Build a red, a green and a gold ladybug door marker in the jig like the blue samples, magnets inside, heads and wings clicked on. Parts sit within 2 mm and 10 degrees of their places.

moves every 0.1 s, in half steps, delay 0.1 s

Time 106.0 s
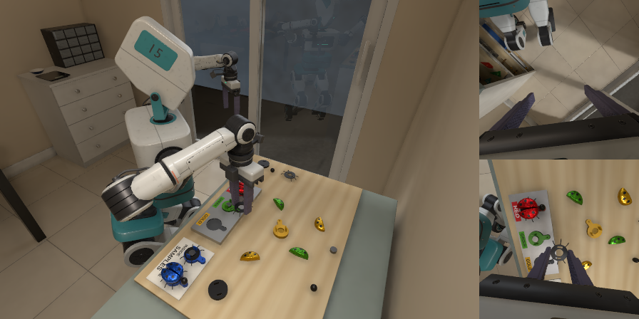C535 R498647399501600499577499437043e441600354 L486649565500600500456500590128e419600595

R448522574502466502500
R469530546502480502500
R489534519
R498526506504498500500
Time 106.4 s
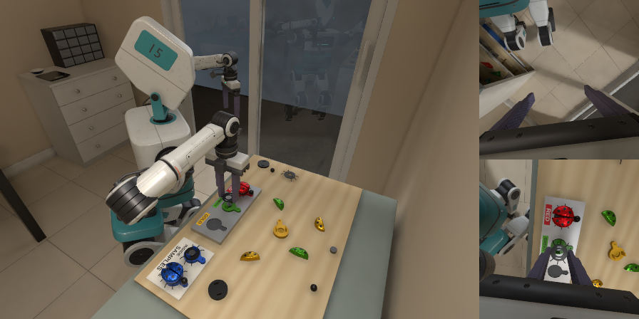C535 R490653409500600499587499451043e443602353 L486649565500600500456500590128e419600595

R500514502
R500506502
R502504500
hold
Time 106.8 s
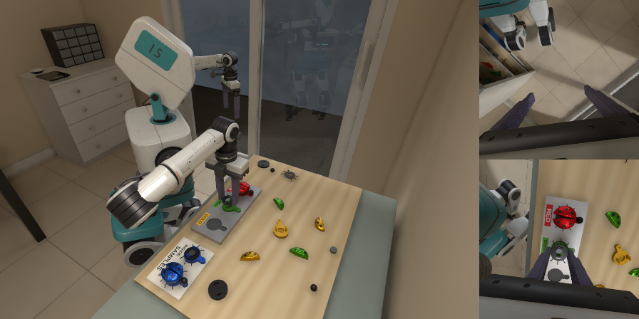C535 R490655409500600500587500451043e443603353 L486649565500600500456500590128e419600595

R500500500
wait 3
R500502500
R500504500
R500508500
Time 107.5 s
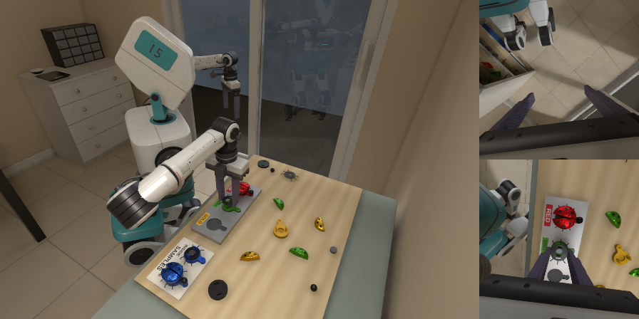C535 R490655409500600500587500451043e443603353 L486649565500600500456500590128e419600595

R500514500
R500516500
R500516500
R500514500
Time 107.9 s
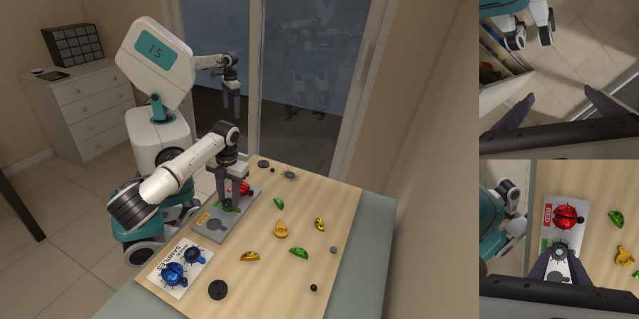C535 R490659409500600500587500451043e443604352 L486649565500600500456500590128e419600595

R500512500
hold
hold
hold
